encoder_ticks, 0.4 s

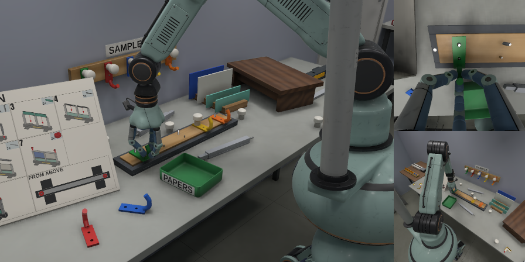R joints -31 41 101 -8 32 158, 417 263 61, -1 -1 -100, -51 -86 1, 10, tips 0 -12 146, 12 7 147, -11 6 147. Torso joints 279. Base. Camera -363 905 662, 60 -65 -47, -72 -69 4
1698,2520,3192,1958,2415,3842,10,0,-12,146,12,7,147,-11,6,147,279,0,0,2048

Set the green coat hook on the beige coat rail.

1698,2515,3193,1958,2419,3842,38,0,-27,146,24,14,147,-23,13,146,279,0,0,2048
